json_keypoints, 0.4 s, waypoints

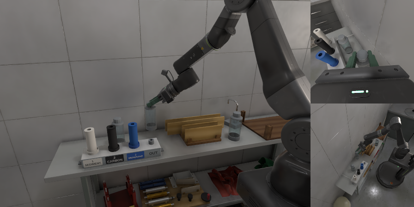R 575 348 187, 35 75 -56, 90 -43 0, 34. Base. Camera -279 491 500, 92 -18 -34, -20 -98 -3
{"arm": {"points": [532.5, 258.5, 254.7, 550.6, 359.7, 187.2, 599.2, 336.6, 187.1]}, "base": [0.0, 0.0, 0.000]}

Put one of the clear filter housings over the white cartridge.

{"arm": {"points": [510.5, 324.9, 362.1, 516.5, 426.8, 295.0, 560.3, 414.1, 295.1]}}
